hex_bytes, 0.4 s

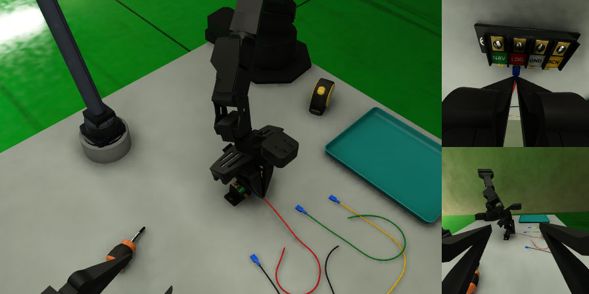R -90 516 241, 61 2 79, 79 2 -61, 66. L 78 685 492, 31 90 -31, 72 -1 69, 3. Camera 1568, 0 75 66, 100 0 0

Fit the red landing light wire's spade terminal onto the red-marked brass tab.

80080080080080080000081B8047F77F78237F8FFF
